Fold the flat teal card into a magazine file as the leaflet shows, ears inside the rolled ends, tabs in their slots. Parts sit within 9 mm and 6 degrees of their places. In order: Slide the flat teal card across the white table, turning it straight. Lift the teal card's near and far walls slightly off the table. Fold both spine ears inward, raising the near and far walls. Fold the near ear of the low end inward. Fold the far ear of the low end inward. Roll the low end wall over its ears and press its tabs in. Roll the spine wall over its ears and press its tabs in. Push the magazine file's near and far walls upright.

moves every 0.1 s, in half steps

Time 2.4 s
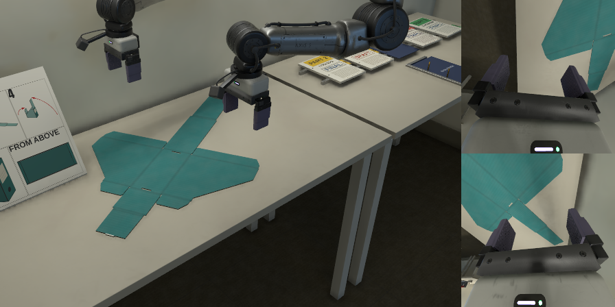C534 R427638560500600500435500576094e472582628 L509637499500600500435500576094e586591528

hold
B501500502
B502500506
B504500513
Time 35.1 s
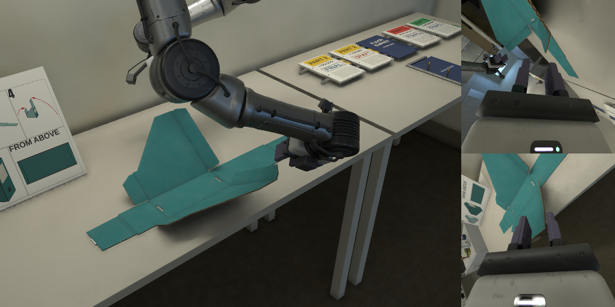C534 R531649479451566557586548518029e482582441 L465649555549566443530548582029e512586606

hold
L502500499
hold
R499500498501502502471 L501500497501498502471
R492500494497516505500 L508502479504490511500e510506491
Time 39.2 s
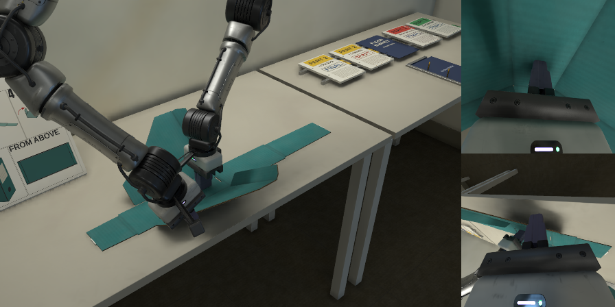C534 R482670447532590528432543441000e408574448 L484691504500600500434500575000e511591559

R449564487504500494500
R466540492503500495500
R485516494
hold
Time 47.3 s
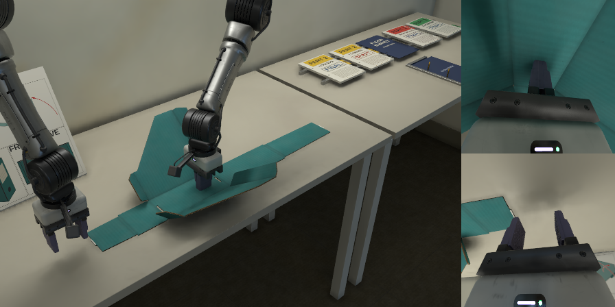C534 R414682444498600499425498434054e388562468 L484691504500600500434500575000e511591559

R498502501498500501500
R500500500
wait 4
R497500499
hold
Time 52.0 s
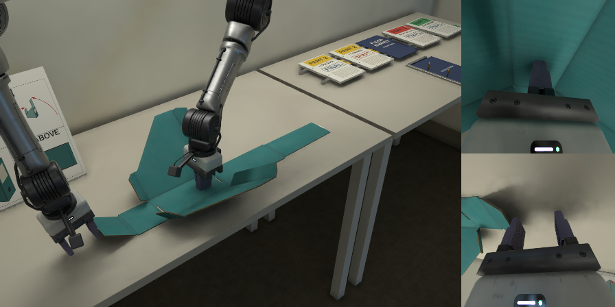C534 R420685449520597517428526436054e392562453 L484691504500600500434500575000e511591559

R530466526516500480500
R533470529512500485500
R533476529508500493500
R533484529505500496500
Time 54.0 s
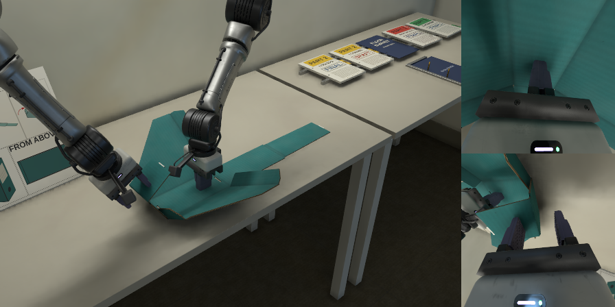C534 R448671473537587533435549442054e389561458 L484691504500600500434500575000e511591559

R538502532
R521514518497500503500
R508526506492500509500
R503532501488500515500
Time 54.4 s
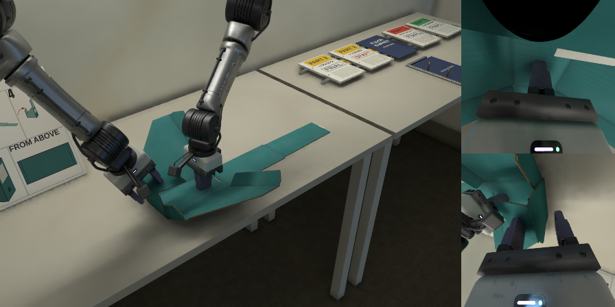C534 R453674478535589531434546441055e391565466 L484691504500600500434500575000e511591559

R503534503483500518500
R504526505484502520500
R506514504485502518500
R503506503489500512500
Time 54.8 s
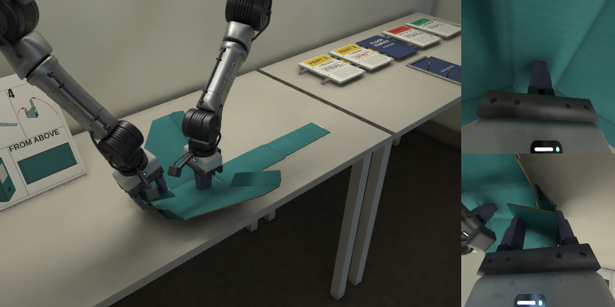C534 R455679479522595520428530437055e395570479 L484691504500600500434500575000e511591559

hold
hold
hold
R504510505492500509460
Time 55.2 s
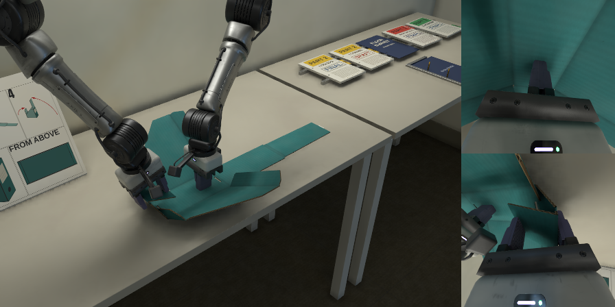C534 R455679479520596518428527436055e396571481 L484691504500600500434500575000e511591559

R509520508485500518460
R512520511482500521460
R508514506483500518500
R506508504489502512490
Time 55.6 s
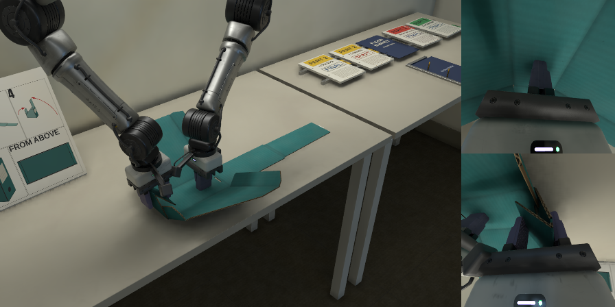C534 R457683481507600507426510434037e402575493 L484691504500600500434500575000e511591559

R501504502496502506490
R499502498498500501490
R500500500500500500490
R500500500
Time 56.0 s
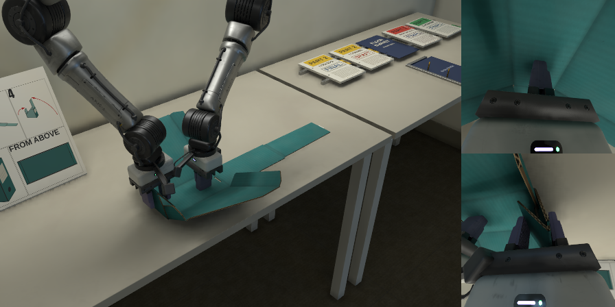C534 R457683481505600505425507434036e403575495 L484691504500600500434500575000e511591559

hold
R499500498500500500490
R499500498498500501490
R500500500498500501490
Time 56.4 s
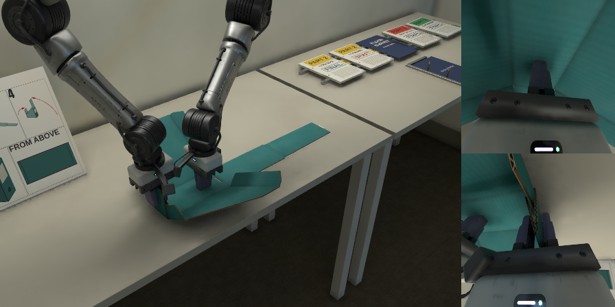C534 R457683481505600505425507434017e403575495 L484691504500600500434500575000e511591559

R500500500500500500491
R497502499500500500489
hold
hold
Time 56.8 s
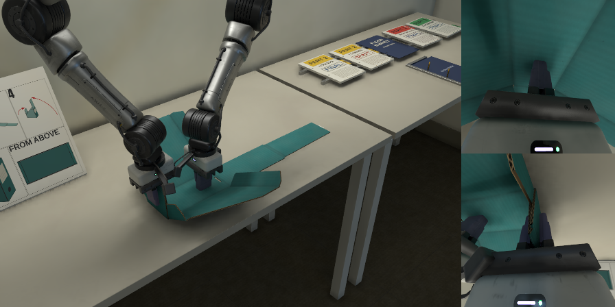C534 R457683481506600505425507434009e403575495 L484691504500600500434500575000e511591559

R500506500499500503507
R500510500497500503500
R500516500497500503500
R500520500497500503507
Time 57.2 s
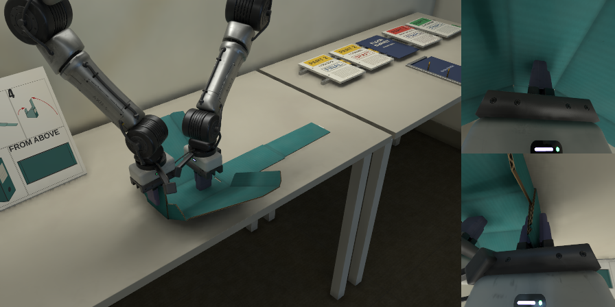C534 R457684481504600503425505434010e404576496 L484691504500600500434500575000e511591559

R500520500497500505507
R500520500497500505500
R500522500497500503500
R500526500497500503500
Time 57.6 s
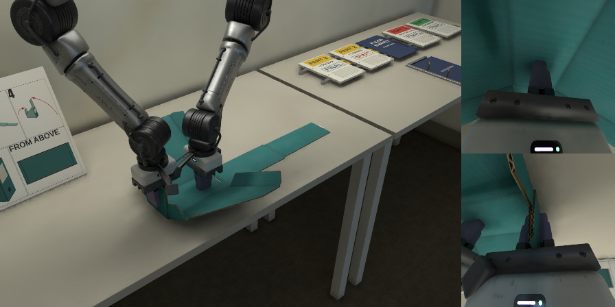C534 R457685481501600501425502434010e406577498 L484691504500600500434500575000e511591559

hold
hold
hold
hold
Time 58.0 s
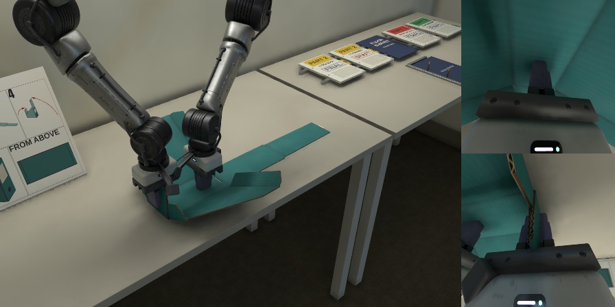C534 R457686481500600500425500434010e407577498 L484691504500600500434500575000e511591559

hold
hold
R500520500500500500510
R500520500500500500505
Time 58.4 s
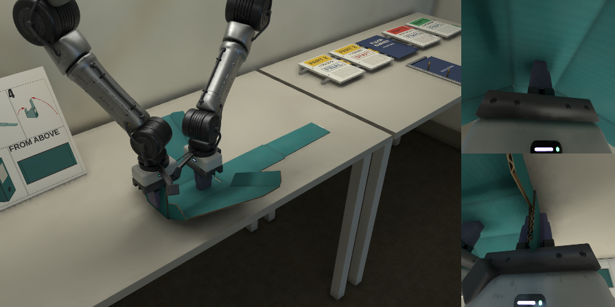C534 R457686481500600500425500434010e407577498 L484691504500600500434500575000e511591559

hold
hold
R497516499
hold
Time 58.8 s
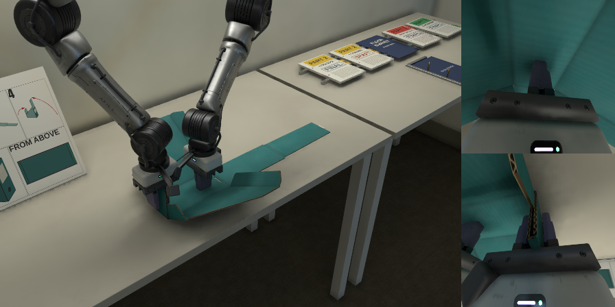C534 R458686481500600500425500434015e407577498 L483691504500600500434500575000e511591559

hold
hold
hold
hold
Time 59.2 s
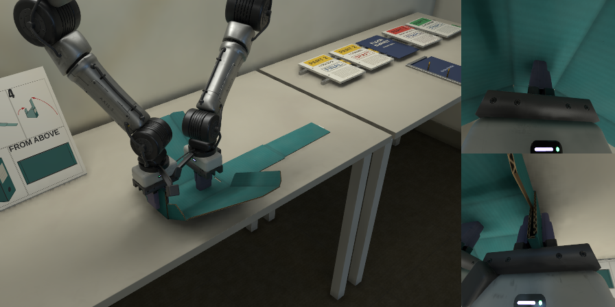C534 R457686481500600500425500434015e407577498 L483691504500600500434500575000e511591559

R498514501500500500485
hold
hold
hold
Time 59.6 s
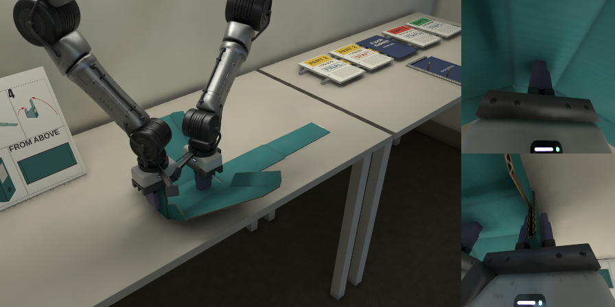C534 R457686481500600500425500434011e407577498 L483691504500600500434500575000e511591559

hold
R501516502
hold
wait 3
L501482504
